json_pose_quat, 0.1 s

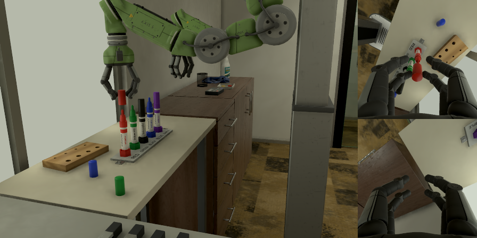R 442 -351 204, 0 0 -100, 50 87 0, 31, tips 19 -24 147, 18 24 146, -18 23 147, -18 -23 146. L 442 231 217, -1 -1 -100, 87 50 -1, 35, tips 19 25 147, 18 -25 147, -18 -18 145, -18 18 145. Base. Camera -64 1125 398, 32 -91 -25, -94 -33 -2
{"right": {"position": [0.442, -0.351, 0.204], "rotation": [0.001, 0.258, 0.966, -0.002], "gripper": 0.031, "thumb": [0.019, -0.024, 0.147], "index": [0.018, 0.024, 0.146], "middle": [-0.018, 0.023, 0.147], "ring": [-0.018, -0.023, 0.146]}, "left": {"position": [0.442, 0.231, 0.217], "rotation": [0.002, -0.502, -0.865, 0.005], "gripper": 0.035, "thumb": [0.019, 0.025, 0.147], "index": [0.018, -0.025, 0.147], "middle": [-0.018, -0.018, 0.145], "ring": [-0.018, 0.018, 0.145]}, "base": [0.000, 0.000, 0.000]}

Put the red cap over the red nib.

{"right": {"thumb": [0.019, -0.023, 0.146], "index": [0.018, 0.024, 0.147], "ring": [-0.018, -0.023, 0.147]}, "left": {"position": [0.444, 0.234, 0.211], "rotation": [0.002, -0.501, -0.865, 0.001], "middle": [-0.018, -0.013, 0.144], "ring": [-0.018, 0.012, 0.143]}}
